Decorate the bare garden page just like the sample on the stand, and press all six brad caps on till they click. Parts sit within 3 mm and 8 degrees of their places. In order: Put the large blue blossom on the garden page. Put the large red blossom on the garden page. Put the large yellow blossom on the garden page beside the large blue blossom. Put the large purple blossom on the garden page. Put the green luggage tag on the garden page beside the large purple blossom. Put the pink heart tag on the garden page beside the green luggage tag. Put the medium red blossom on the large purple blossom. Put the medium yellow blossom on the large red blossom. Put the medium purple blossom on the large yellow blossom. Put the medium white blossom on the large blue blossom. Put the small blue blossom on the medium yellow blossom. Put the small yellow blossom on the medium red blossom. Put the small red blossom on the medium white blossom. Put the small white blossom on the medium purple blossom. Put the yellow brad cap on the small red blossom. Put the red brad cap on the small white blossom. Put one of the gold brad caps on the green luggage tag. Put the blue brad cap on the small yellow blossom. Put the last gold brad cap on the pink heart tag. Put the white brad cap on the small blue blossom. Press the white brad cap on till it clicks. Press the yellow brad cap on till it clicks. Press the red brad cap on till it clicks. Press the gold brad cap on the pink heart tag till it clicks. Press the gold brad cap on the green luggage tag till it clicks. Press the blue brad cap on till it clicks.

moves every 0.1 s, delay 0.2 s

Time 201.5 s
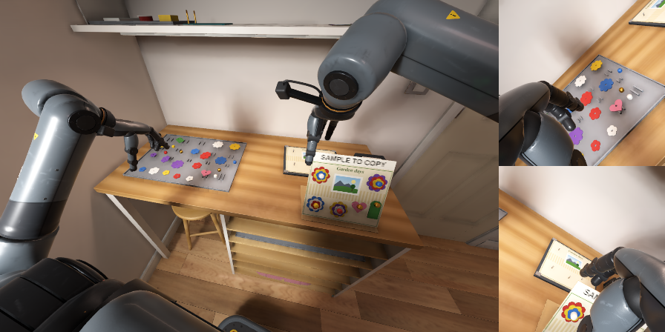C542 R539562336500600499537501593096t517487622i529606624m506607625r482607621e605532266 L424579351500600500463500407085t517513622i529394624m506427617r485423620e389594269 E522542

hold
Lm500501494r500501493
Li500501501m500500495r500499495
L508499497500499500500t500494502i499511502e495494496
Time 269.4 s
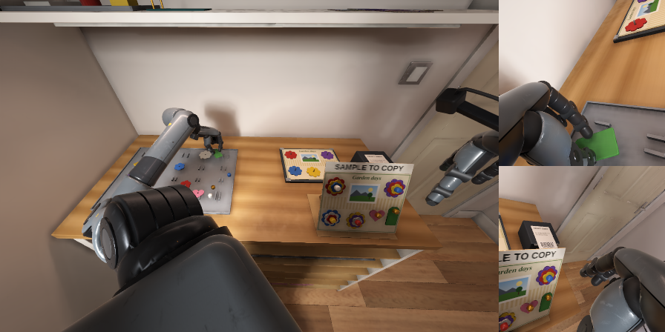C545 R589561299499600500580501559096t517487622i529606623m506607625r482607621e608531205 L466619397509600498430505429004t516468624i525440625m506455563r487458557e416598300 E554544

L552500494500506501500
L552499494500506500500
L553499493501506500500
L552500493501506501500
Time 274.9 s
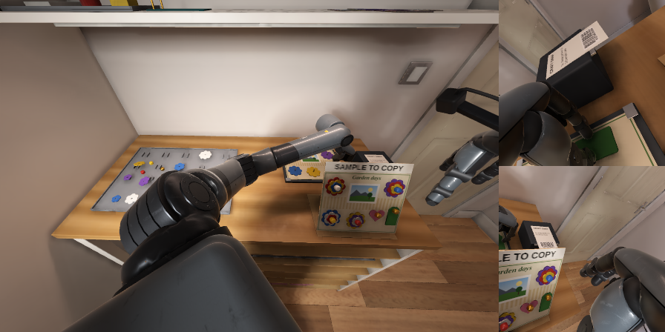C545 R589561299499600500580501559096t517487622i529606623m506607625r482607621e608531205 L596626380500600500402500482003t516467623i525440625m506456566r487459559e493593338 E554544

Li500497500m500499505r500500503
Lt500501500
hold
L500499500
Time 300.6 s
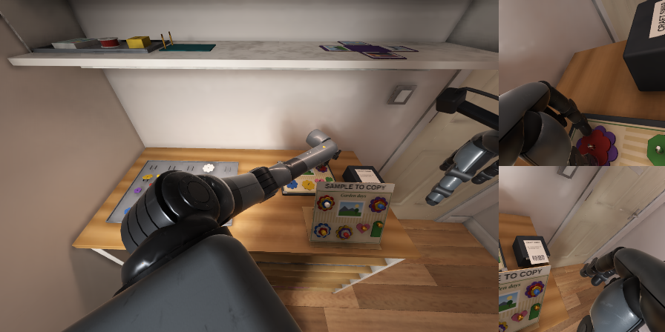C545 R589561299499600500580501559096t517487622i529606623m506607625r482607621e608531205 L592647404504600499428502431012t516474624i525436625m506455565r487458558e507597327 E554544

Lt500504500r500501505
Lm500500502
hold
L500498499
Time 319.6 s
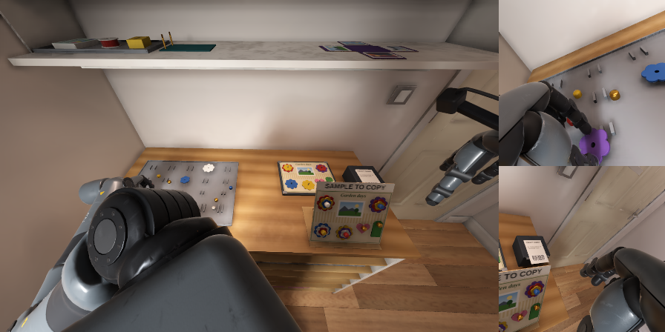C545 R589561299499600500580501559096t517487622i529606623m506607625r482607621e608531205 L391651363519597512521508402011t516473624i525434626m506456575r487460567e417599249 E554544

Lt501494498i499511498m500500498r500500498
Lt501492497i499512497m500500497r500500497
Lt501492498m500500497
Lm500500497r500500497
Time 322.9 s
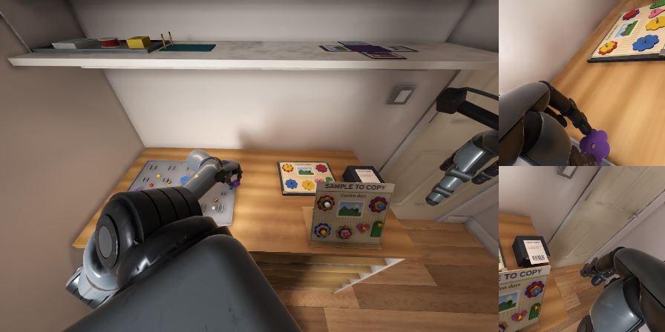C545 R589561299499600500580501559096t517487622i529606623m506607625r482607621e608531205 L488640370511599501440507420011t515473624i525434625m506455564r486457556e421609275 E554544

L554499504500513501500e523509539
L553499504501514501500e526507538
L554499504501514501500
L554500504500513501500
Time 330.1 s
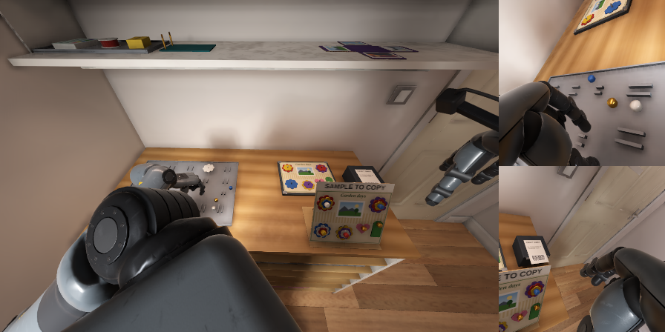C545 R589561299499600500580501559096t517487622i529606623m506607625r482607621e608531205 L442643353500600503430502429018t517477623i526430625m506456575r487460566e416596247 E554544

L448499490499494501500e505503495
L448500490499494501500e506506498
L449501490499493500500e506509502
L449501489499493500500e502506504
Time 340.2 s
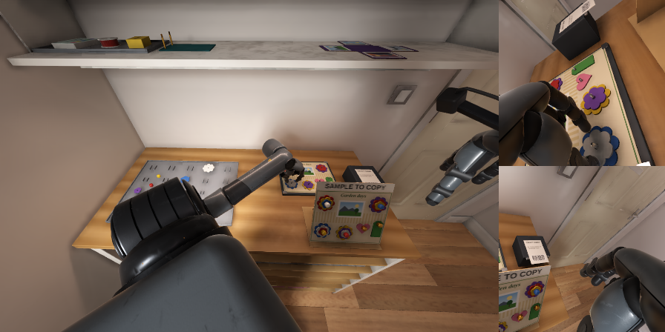C545 R589561299499600500580501559096t517487622i529606623m506607625r482607621e608531205 L549646377501600506404502471016t517477624i526431625m506457575r487460567e459618313 E554544

L453497492499493500500
L449498491499493500500e468500471
L448499491499492501500e469499468
L447500490500492501500e469497467
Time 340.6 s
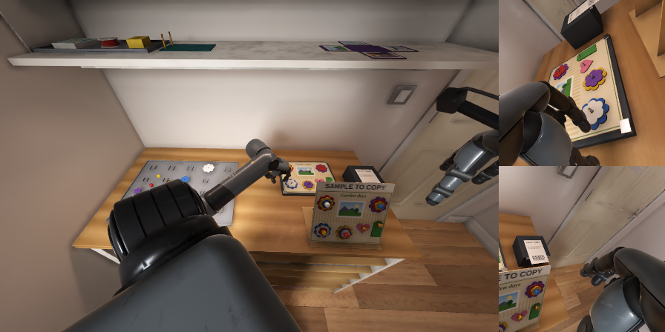C545 R589561299499600500580501559096t517487622i529606623m506607625r482607621e608531205 L532643373501600505407503463016t517477624i526431625m506457575r487460567e448618305 E554544

L447501490500493500500e470494466
L447501490499493500500e473492465
L448500490499492501500
L448500490499492501500
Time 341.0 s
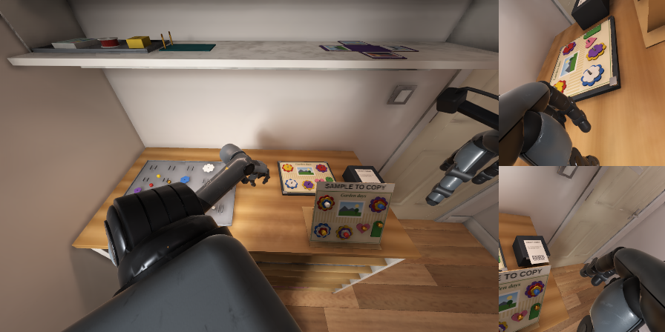C545 R589561299499600500580501559096t517487622i529606623m506607625r482607621e608531205 L509643369501600505412503453016t517477624i526431625m506457575r487460567e434617291 E554544

L448500490499492500500
L448500489499492500500
L448500489500493501500
L448499490500493500500
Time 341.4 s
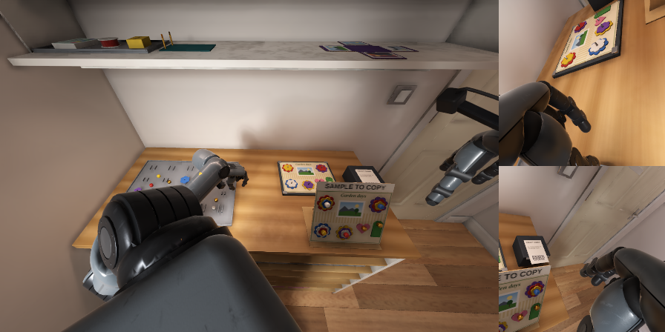C545 R589561299499600500580501559096t517487622i529606623m506607625r482607621e608531205 L486643365500600504418502442016t517477624i526431625m506457575r487460567e424612275 E554544

L448500490499492500500
L448500490499492500500e495487472
L449500489499492500500e497488474
L449500489499492501500e497487477
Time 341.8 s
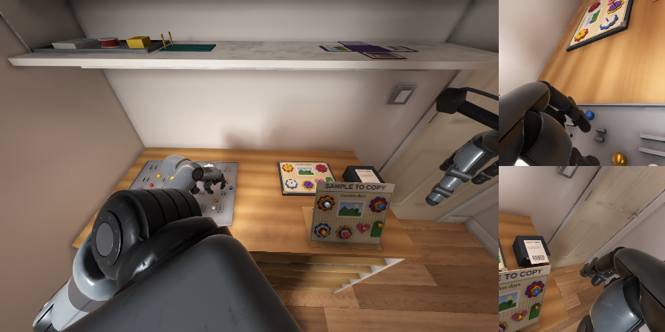C545 R589561299499600500580501559096t517487622i529606623m506607625r482607621e608531205 L463643360500600503426502433016t517477624i526431625m506457575r487460567e419605260 E554544

L449500489500493501500
L448500489500493500500
L447500490499492500500
L448500490499492500500
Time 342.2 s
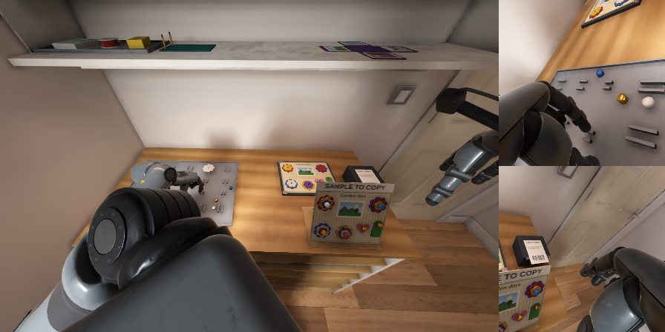C545 R589561299499600500580501559096t517487622i529606623m506607625r482607621e608531205 L440643356499600503434502425016t517477624i526431625m506457575r487460567e417600250 E554544

L449500489499493500500
L449500489499492500500
L448499489500492500500e503502497
L448500489500493500500e506508501
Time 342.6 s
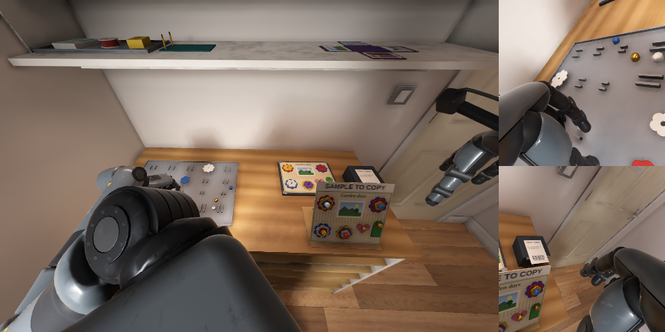C545 R589561299499600500580501559096t517487622i529606623m506607625r482607621e608531205 L418643351500600501443501418016t517477624i526431625m506457575r487460567e416594244 E554544

L450501489499493500500e502505504
L449500489499492500500e501507507
L450500489499492500500e498505509
L451501490499493500500
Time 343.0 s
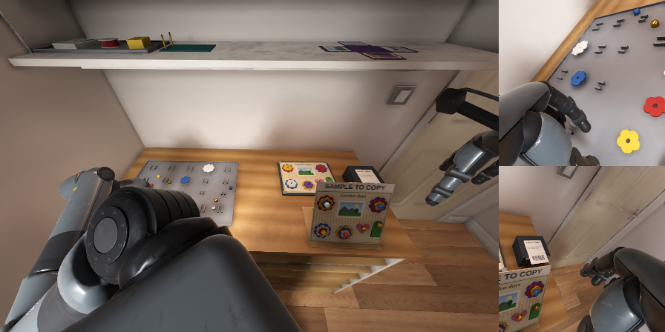C545 R589561299499600500580501559096t517487622i529606623m506607625r482607621e608531205 L395643347500600501452501412016t517477624i526431625m506457575r487460567e417596244 E554544

L456503491500494501500
L466505493500495501500
L478505495500496501500
hold
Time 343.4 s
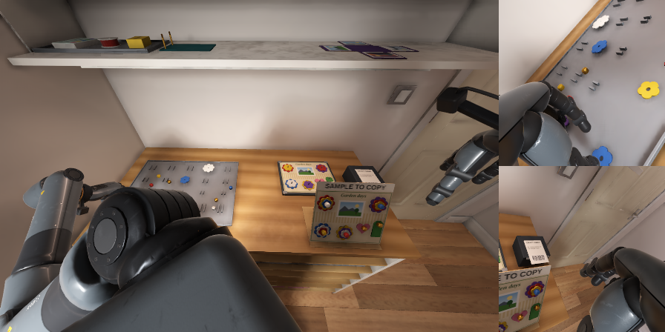C545 R589561299499600500580501559096t517487622i529606623m506607625r482607621e609531205 L375644343501600500462501408016t517477624i526431625m506457575r487460567e415595249 E554544

hold
hold
L500500499
hold
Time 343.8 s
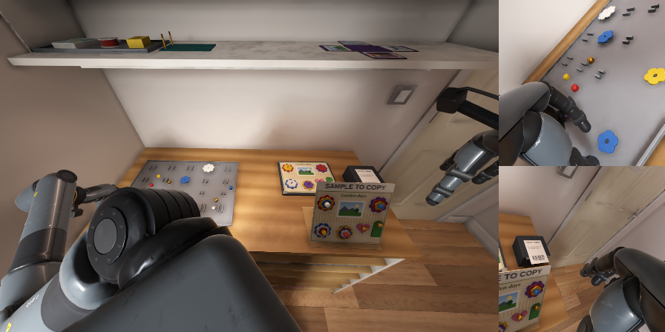C545 R589561299499600500580501559096t517487622i529606623m506607625r482607621e608531205 L371645343500600500464500407016t517477624i526431625m506457575r487460567e413595250 E554544

L500501500t500497500i500504500
L504506502t500495500i499506500
L508512503t500495500
L508514502t500499500i500502500
L505513501t500495499i499506498m500500499r500500499
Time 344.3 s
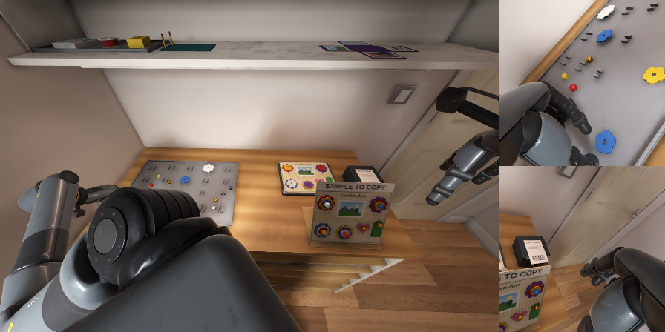C545 R589561299499600500580501559096t517487622i529606623m506607625r482607621e608531205 L372647343500600500464500407011t517473624i525435625m506457575r487460567e414595250 E554544

L502510501t500499500i500501500m500499500r500500501
L500507500t500498499i500503499r500501500
L500504500t501495499i500504499m500500498r500500498
Lt501494499i500505499m500500497r500500497
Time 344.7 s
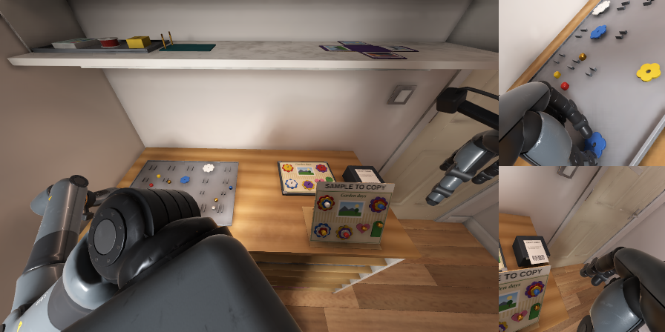C545 R589561299499600500580501559096t517487622i529606623m506607625r482607621e608531205 L374652344500600501464501407005t517470623i525440624m506456574r487460567e415598250 E554544

Lm500500497r500500497
Lt499503501i500495501m500500502r500500502
Li500497502
L500502499i500500502
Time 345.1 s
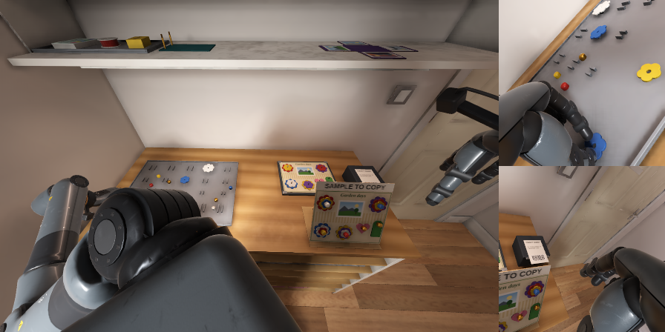C545 R589561299499600500580501559096t517487622i529606623m506607625r482607621e608531205 L374652344500600501464501407001t517467623i524443623m506456572r487460564e415598251 E554544

Lm500500501
L500502500i500503500
Li499505500
hold
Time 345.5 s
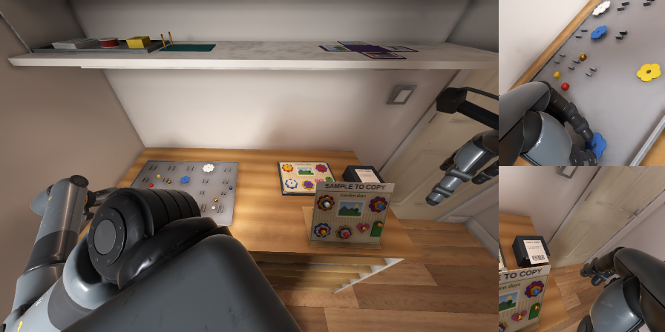C545 R589561299499600500580501559096t517487622i529606623m506607625r482607621e608531206 L374651344500600501464501407003t517470624i524444625m506456575r487460567e415598250 E554544

Li499505500
Lt501494499i500504498
Lt501490498i499508497m500500497r500500497
L499500499t501490498i500507497
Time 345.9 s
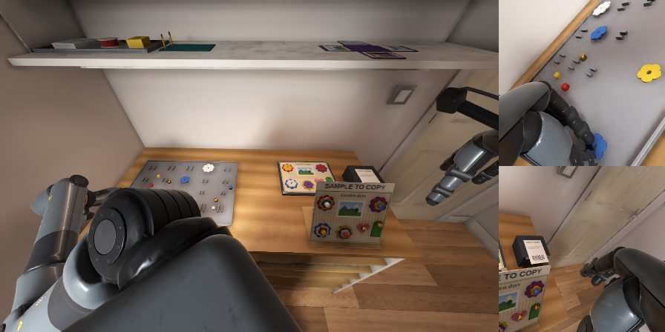C545 R589561299499600500580501559096t517487622i529606623m506607625r482607621e608531205 L374651344500600501464501407001t517470624i524447625m506456575r487460567e415598250 E554544

L500494500m500500497r500500497
L502485501500501500500m500500497r500500497
L506478502t501495499m500500497r500500497
L518476507500502500500t500498501i500498501m500500504r500500504
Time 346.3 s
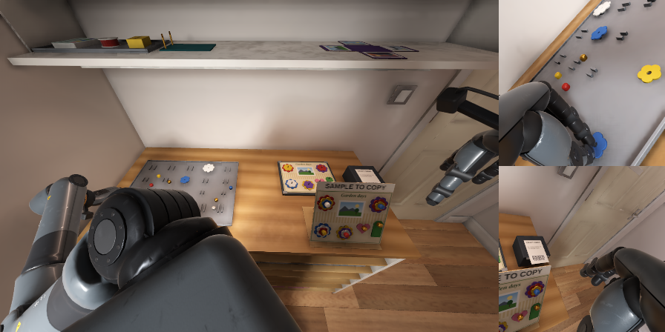C545 R589561299499600500580501559096t517487622i529606623m506607625r482607621e609531205 L374650343500600500464500407000t517463623i524452623m506456571r487460563e415597250 E554544

L531477511500503500500t500498501
L541485515500504500500t500497501
L546494517499504499500t500495500
L549498518500503499500t501495499i500504499r500500499
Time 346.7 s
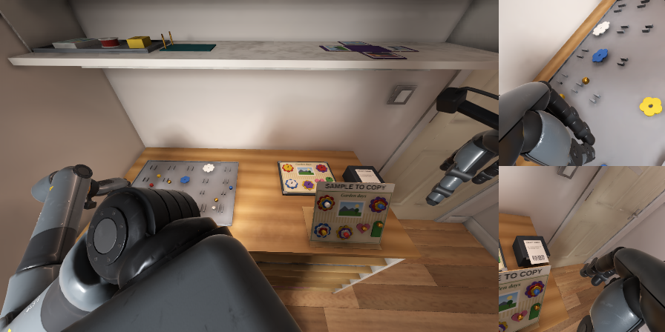C545 R589561299499600500580501559096t517487622i529606623m506607625r482607621e608531205 L384640347499600501460500408000t517462624i524449625m506456574r487460566e415595248 E554544

L550499518500503500500t501491497i499509497m500500497r500500497
L550500518500504500500t501496498i500505498
L549501518500504500500t501497499i500503499m500500497r500500497
L550501518500504499500t501496499
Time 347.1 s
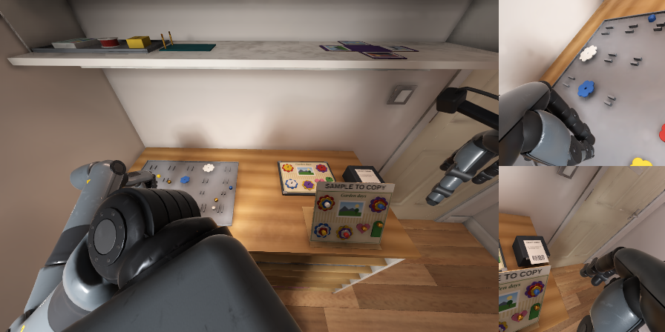C545 R589561299499600500580501559096t517487622i529606623m506607625r482607621e608531205 L406639354500600500456500410000t516460624i524450625m506456573r487460565e418599248 E554544

L549500518500504499500t501496499i500499500r500499500
L549500518500504500500t501495499i500501500m500500501r500500501e507514517
L549500518500504500500t501496499
L550500518500504500500
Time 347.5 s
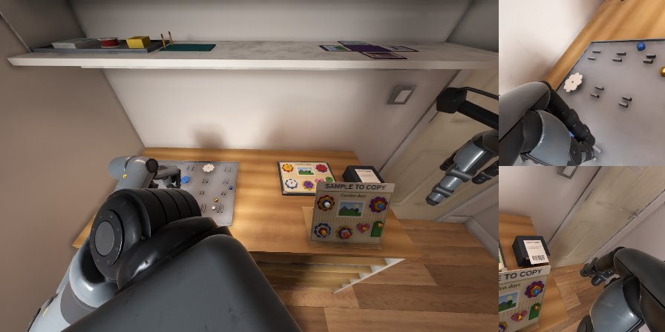C545 R589561299499600500580501559096t517487622i529606623m506607625r482607621e608531205 L427639362500600500450500413000t516461624i524451625m506456571r487459563e419603253 E554544

L550501518500504500500
L550501518500503500500t501496499i500503499m500500499
L550500518500503500500m500500498r500500499
L550500517501504499500
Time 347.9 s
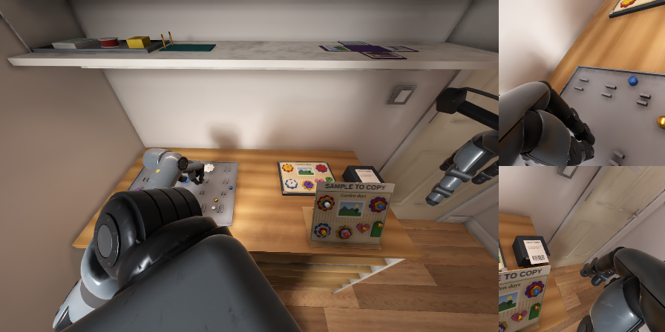C545 R589561299499600500580501559096t517487622i529606623m506607625r482607621e608531205 L449639370500600500446499416000t516460624i524449625m506456572r487460564e422609262 E554544

L550500517501504499500r500499499
L550500517500504500500
L550500518500504500500
L550500518500504500500e521510533
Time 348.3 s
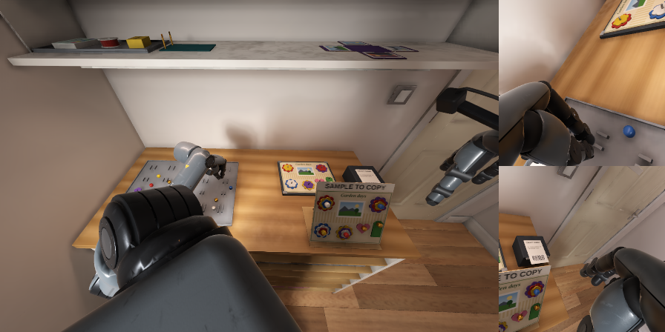C545 R589561299499600500580501559096t517487622i529606623m506607625r482607621e608531205 L471639377500600500441500419000t516460624i524449625m506456570r487459563e427614275 E554544

L550500517500504500500
L550500517500504499500
L550500517500504499500
L550500517501503500500
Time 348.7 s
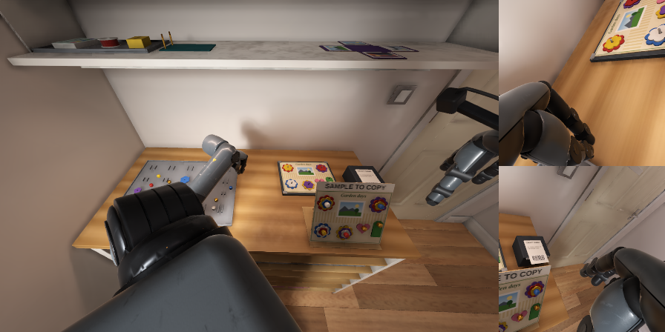C545 R589561299499600500580501559096t517487622i529606623m506607625r482607621e608531205 L493639385499600500436499423000t516460624i524449625m506456570r487459563e435618290 E554544

L550500517501503500500
L550500516500504499500
L551500516500504499500
L550500517501504499500
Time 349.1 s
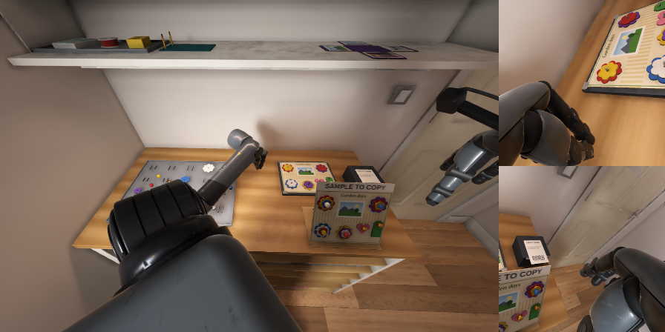C545 R589561299499600500580501559096t517487622i529606623m506607625r482607621e608531205 L515639392499600500433499426000t516460624i524449625m506456570r487459563e447619304 E554544

L550500517501504500500
L547502515500504500500t500497499i500502499
L544504514500503499500
L534507510501503499500i500503499m500500499r500500499
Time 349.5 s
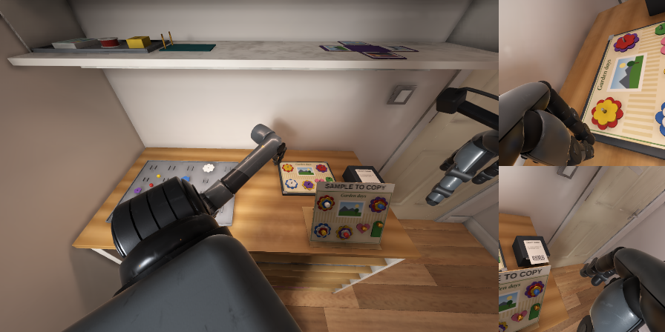C545 R589561299499600500580501559096t517487622i529606623m506607625r482607621e608531205 L537639400499600500429499430000t516460624i524449625m506456570r487459563e462616317 E554544

L522510506
L511507503t501497499
L503502501
Lm500500499
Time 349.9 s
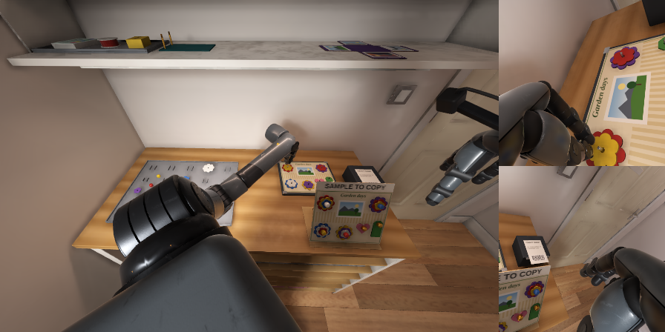C545 R589561299499600500580501559096t517487622i529606623m506607625r482607621e608531205 L549642404500600500426499432000t516460624i524449625m506456570r487459562e473613323 E554544

hold
hold
Lt500501499i500499500m500500501r500500501
L500499500t501508500i501491501m500500504r500501503
Lt500513500i501485501m500500506r500501505
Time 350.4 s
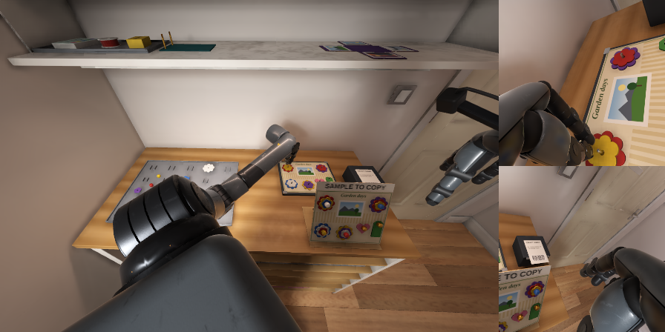C545 R589561299499600500580501559096t517487622i529606623m506607625r482607621e608531205 L550642405500600500426500432000t516460623i524449625m506456569r487459562e474613323 E554544

Lt500511500i501487500
hold
hold
L499490500
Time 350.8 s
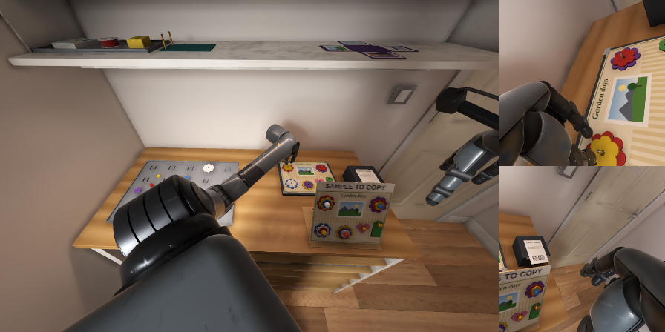C545 R589561299499600500580501559096t517487622i529606623m506607625r482607621e608531205 L550642405500600500426500432007t516471623i525437626m506456574r487460566e474613323 E554544

L497480500t501499501i500501500
L493471502i500501500
L489468503
L486467504
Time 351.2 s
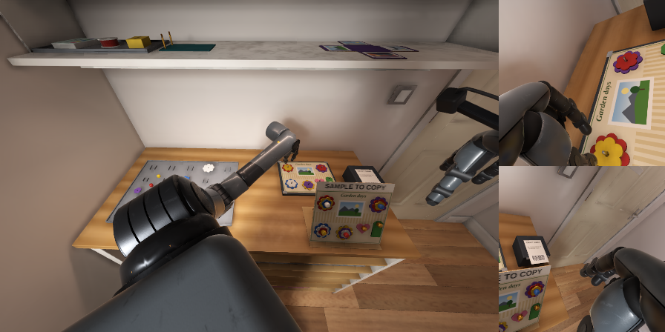C545 R589561299499600500580501559096t517487622i529606623m506607625r482607621e608531205 L549638405500600500426500432011t516473623i525435625m506456575r487460567e473612323 E554544

L485470504
L487475503
L491482502
L495491501
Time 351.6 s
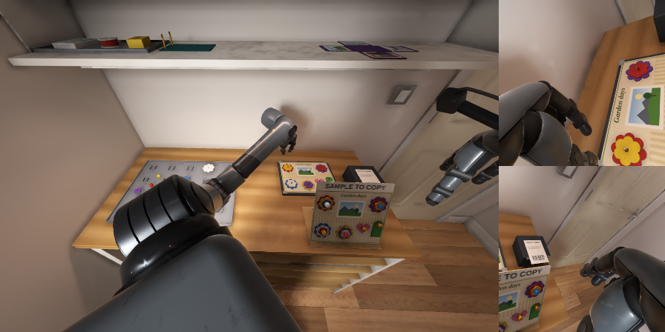C545 R589561299499600500580501559096t517487622i529606623m506607625r482607621e608531205 L543624406500600501426500432009t517472624i525435625m506456575r487460567e471609327 E554544

hold
hold
hold
L489501496
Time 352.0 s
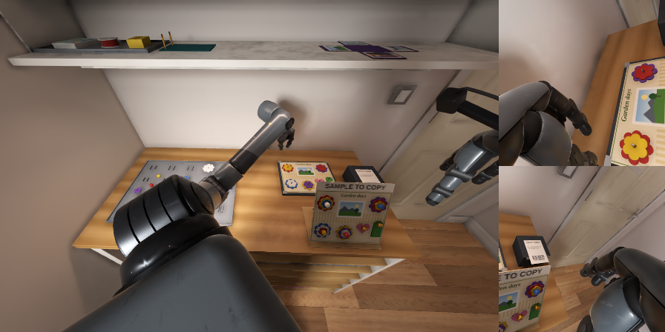C545 R589561299499600500580501559096t517487622i529606623m506607625r482607621e608531205 L541620407500600500426500432009t517472624i525435625m506456575r487460567e470608328 E554544

L477502491500499500500
L464503487500497500500
L456504484500496500500e473513478
L452505483500496500500
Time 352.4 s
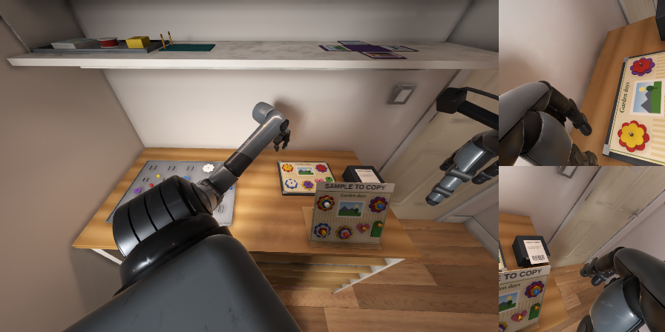C545 R589561299499600500580501559096t517487622i529606623m506607625r482607621e608531205 L534620404500600500427500432009t517472624i525435625m506456575r487460567e466610326 E554544

L451505482499496500500
L449505481499496500500
L449506481500496501500
L450505482500496501500
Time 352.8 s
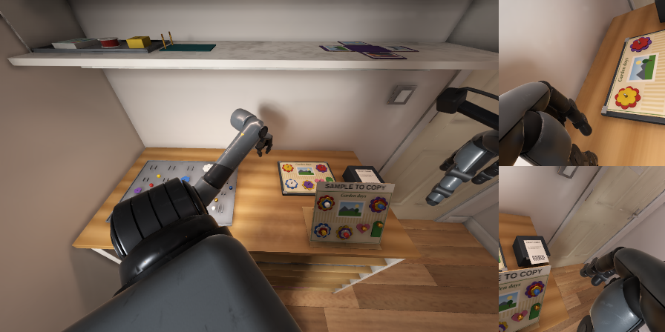C545 R589561299499600500580501559096t517487622i529606623m506607625r482607621e608531205 L514622396501600500431501427009t517472624i525435625m506456575r487460567e453615315 E554544

L450505481499496500500
L449505481499497500500
L450505482500497501500
L450505481500496501500
